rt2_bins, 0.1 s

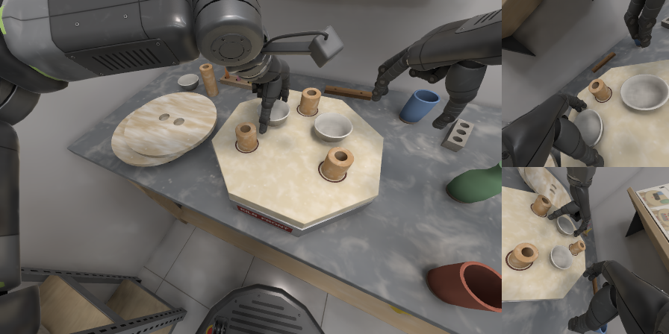R 536 -178 159, 18 -18 -97, 70 71 0, 81, tips 15 -2 124, 24 95 126, 7 95 126, -10 40 66, -21 39 60. L 571 43 101, 0 0 -100, -97 25 0, 93, tips 15 7 124, 24 -101 126, 6 -101 126, -10 -40 66, -22 -39 59. Base. Camera 251 16 359, 54 16 -83, 18 -98 -7

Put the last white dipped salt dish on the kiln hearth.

0 128 128 128 128 128 128 40 128 128 128 128 128 128 128 128 128 128 128 128 128 128 128 129 130 136 128 128 129 7 128 128 128 128 128 128 128 128 128 128 128 128 128 128 128 128 128 128
